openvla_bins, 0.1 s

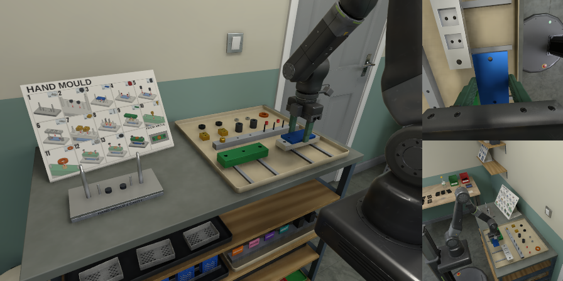R 298 -21 868, -2 88 48, 46 43 -78, 55. Base. Camera 499, 3 -88 -48

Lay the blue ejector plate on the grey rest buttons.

110 128 122 128 128 128 105 128 128 128
